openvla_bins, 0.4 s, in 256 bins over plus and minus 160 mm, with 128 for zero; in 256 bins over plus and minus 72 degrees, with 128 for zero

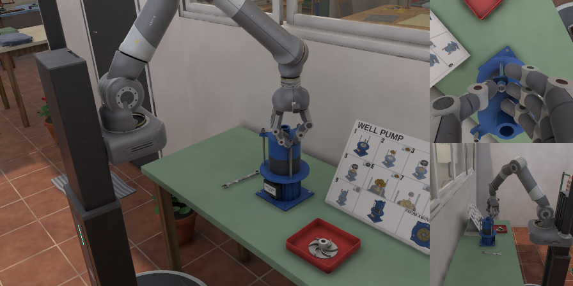R 240 -17 1377, 8 89 45, -100 6 7, 12, tips 0 -18 176, 30 13 177, 0 17 178, -30 11 177. Camera 891, -8 -89 -45

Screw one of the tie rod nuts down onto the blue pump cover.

127 125 126 123 69 98 29 128 127 127 128 131 129 128 130 127 128 132 129
